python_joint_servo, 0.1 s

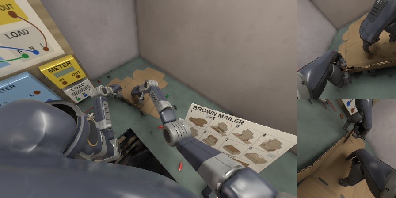R joints -45 56 9 26 19 -52 -60, 499 266 17, 14 -1 -99, 7 100 0, 48, tips 13 4 125, 15 91 126, 6 44 68, -10 41 60, -21 40 54. L joints 41 7 -3 99 22 -68 -32, 455 401 45, 12 2 -99, -98 -13 -12, 7, tips 15 -28 106, 20 -55 102, 6 -46 71, -10 -41 61, -21 -40 56. Torso joints 614. Base. Head 20 55. Camera 97 27 664, 53 20 -82, 35 -94 0
right.servo_j([-0.779, 0.977, 0.165, 0.445, 0.327, -0.902, -1.039])
right.gripper.move(0.048)
right.move_thumb(0.013, 0.004, 0.125)
right.move_index(0.015, 0.091, 0.126)
right.move_middle(0.006, 0.044, 0.068)
right.move_ring(-0.010, 0.041, 0.060)
right.move_little(-0.021, 0.040, 0.054)
left.servo_j([0.711, 0.126, -0.049, 1.727, 0.389, -1.184, -0.553])
left.gripper.move(0.007)
left.move_thumb(0.015, -0.028, 0.106)
left.move_index(0.020, -0.055, 0.102)
left.move_middle(0.006, -0.046, 0.071)
left.move_ring(-0.010, -0.041, 0.061)
left.move_little(-0.021, -0.040, 0.056)
torso.move(0.614)
base.move(0.000, 0.000, 0.000)
head.move(0.357, 0.968)

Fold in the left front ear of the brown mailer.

right.servo_j([-0.773, 0.967, 0.173, 0.418, 0.339, -0.883, -1.066])
right.gripper.move(0.054)
right.move_thumb(0.016, -0.001, 0.125)
right.move_index(0.015, 0.094, 0.126)
right.move_middle(0.006, 0.044, 0.071)
right.move_ring(-0.010, 0.041, 0.063)
right.move_little(-0.021, 0.040, 0.056)
left.servo_j([0.711, 0.113, -0.047, 1.737, 0.388, -1.183, -0.551])
left.gripper.move(0.000)
left.move_thumb(0.018, -0.036, 0.102)
left.move_index(0.019, -0.055, 0.104)
left.move_middle(0.006, -0.046, 0.068)
left.move_ring(-0.010, -0.041, 0.058)
left.move_little(-0.021, -0.039, 0.054)
